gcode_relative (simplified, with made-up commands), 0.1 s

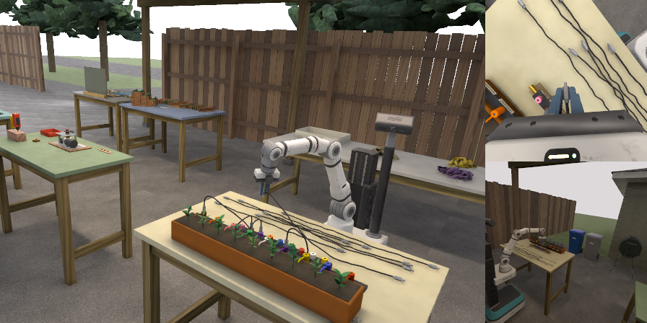R 561 -192 185, -12 -21 -97, -84 54 -1, 14. Base. Camera 1868 740 816, -74 -61 -29, -65 76 6

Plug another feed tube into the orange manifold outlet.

G91 G1 X4.4 Y10.3 Z4.4 A2.4 B-1.6 C-3.1 S0.0
